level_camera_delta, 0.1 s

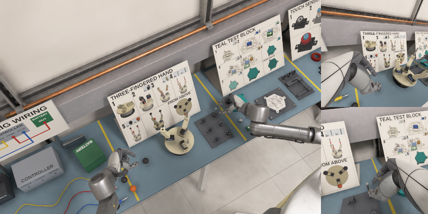R 232 1324 790, -66 76 2, 2 0 100, 10, tips 16 32 134, 16 69 135, 7 47 80, -11 43 71. L -171 1210 484, 59 77 24, 37 0 -93, 10, tips 15 -32 134, 16 -70 136, 7 -46 80, -11 -43 71. Camera 1407, -4 85 52, 100 5 0

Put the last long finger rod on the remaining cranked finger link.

R488510500500501500499t500500500i500500500m500500500r500500499 L500500500500500500501t500500500i500500500m500500500r500500500
